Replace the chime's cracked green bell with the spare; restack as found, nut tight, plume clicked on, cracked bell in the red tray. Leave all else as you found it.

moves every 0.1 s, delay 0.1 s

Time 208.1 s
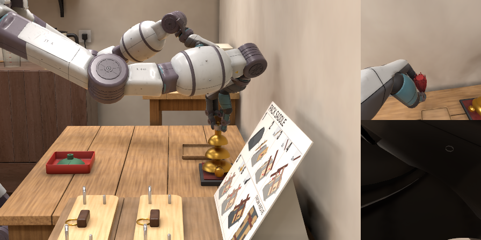C513 R532605692500600500437500578011t522537653i523582655m509554592e448560642 L526576776509591461402500478000t522456652i524426654m509444578e401575835

R500500499500544500500m500500496
R499499498501554500500t501514496m500500496
R500499499501556499500m500500496
R500499500501555499500t503514496m500500496e459543479
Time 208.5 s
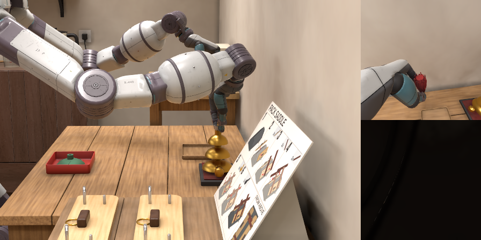C513 R532605692500600499485501599009t520538653i523580655m509554587e438572632 L526575776509591460402500478000t522456652i524426654m509444578e401575835

R500499500501555499500e460545495
R500499500501554499500m500500496
R500499500500553498500e470532507
R500499500500552498500i502488496m500501497
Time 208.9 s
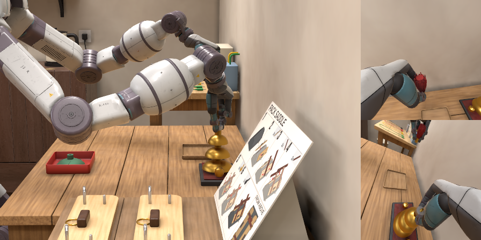C513 R532605691499600500560501580009t521537653i523580655m509554583e423589627 L526576776509591460402500478000t522456652i524426654m509444578e401575835

R500499500500553499500
R500499500499555499500
R500498501498557500500i501488497m500502498
R500498501498557500500t501508498i500494499m500501499
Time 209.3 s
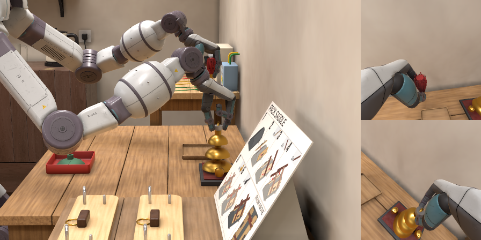C513 R531605691499600501599500514010t521536653i524579654m509555580e415599637 L526575776509591461402500478000t522456652i524426654m509444578e401575835

R501498501498557500500t500501500i500501500m500499501
R500498501498545499500t501500500
R500499502497523500500t501501500i500502500m500499501
Rt501501500i500502500
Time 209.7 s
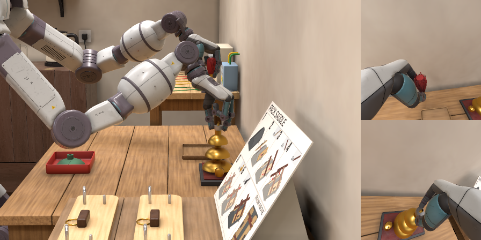C513 R531605691501600502581501441013t520534654i524580654m509554580e417601658 L526575776509591461402500478000t522456652i524426654m509444578e401575835

Rt501500500i500502500
Rt501496499i499505500m500500501
R500500500500500500500t502495499m500500506
Rt502495499m500500507
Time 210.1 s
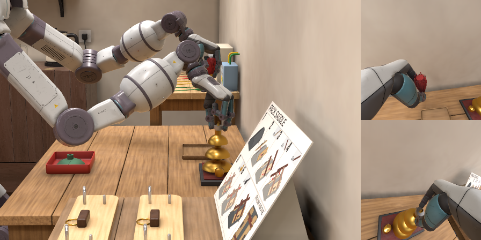C513 R531605691500600500577500437017t521532653i523584654m509554581e418600660 L526575776509591461402500478000t522456652i524426654m509444578e401575835

Rt501498500i500502500m500500508
Ri500501500m499500507
Rm500500503
R500501500500487500500t499501500m500500503
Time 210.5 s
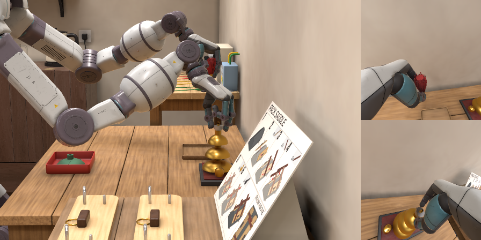C513 R531605691500600500577500437021t522528653i523586654m509554589e418600660 L526575776509591461402500478000t522456652i524426654m509444578e401575835

R501501500500465500500
R500501499500449500500m500500502e491502448
R500499498501443500500
R500500498501442500500
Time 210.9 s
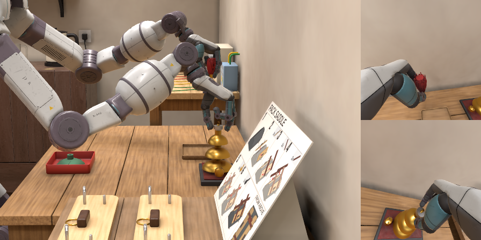C513 R532605692500600499599500484020t521529653i523587654m509554592e415601642 L526575776509591460402500478000t522456652i524426654m509444578e401575835

R501499500502442500500
R501499501502443500500t500502500i500498500
R501499500502444501500t500504500i500497500
R501499499502445501500e525471490
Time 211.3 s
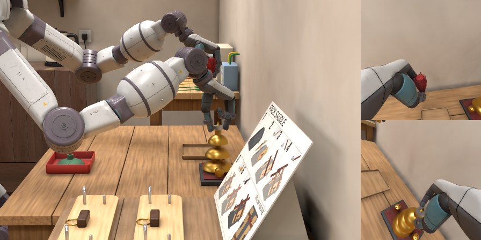C513 R532605692500600498584501554020t521530653i523586654m509554592e418594629 L526575776509591461402500478000t522456652i524426654m509444578e401575835

R501499499502445501500t500503500i500497500
R501499500502445501500t500503500i500497500
R501499501501444501500t500503500i500497500
R500498501501451501500t500503500i500501500
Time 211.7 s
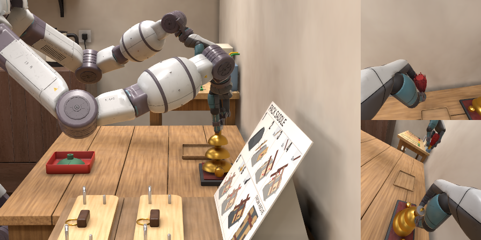C513 R532605691501600499520501598015t521534653i523583655m509554592e430581628 L526575776509592461402500478000t522456652i524426654m509444578e401575835

R500498501501472501500t500503500
R500498500500491501500t500503500
Rt500501500i500498500
R500499499500508500500t501504499i501494499m500500498
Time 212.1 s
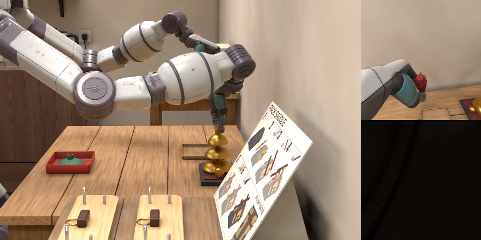C513 R532605692501600500475500597012t521537653i523584655m509554593e440571634 L526576776509591461402500478000t522456652i524426654m509444578e401575835

R500501500500530500500t501507498i501490498m500499496
R499501500500548500500t501508498i501490498
R499500499500554500500t501509498m500500496e462538481
R499500499501553499500m500500496
